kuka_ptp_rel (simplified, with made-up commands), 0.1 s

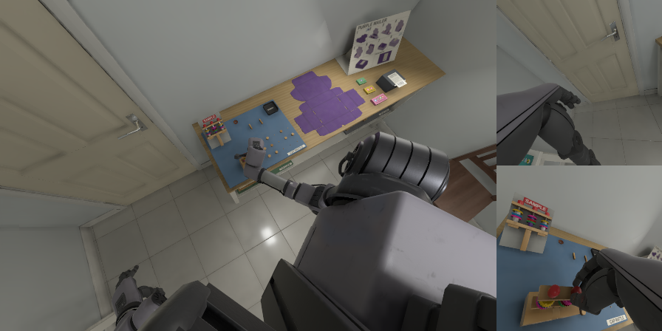R joints -12 3 86 -34 -61 76, 362 -373 985, 0 1 -100, 47 -88 -1, 10, tips 15 35 124, 22 60 125, 5 60 125, -12 43 56, -28 40 51. L joints -14 6 128 4 -77 4, 390 290 1165, 0 0 -100, -100 0 0, 96, tips 15 12 123, 26 -105 124, 5 -106 125, -16 -106 122, -40 -102 103. Torso joints 776. Base. Camera 187 -45 1861, 16 -27 -95, -86 -51 0

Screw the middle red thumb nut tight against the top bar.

R: PTP_REL {A1 3.40, A2 -0.65, A3 -3.21, A4 0.16, A5 -7.24, A6 9.23}
R: GRIP(0.0)
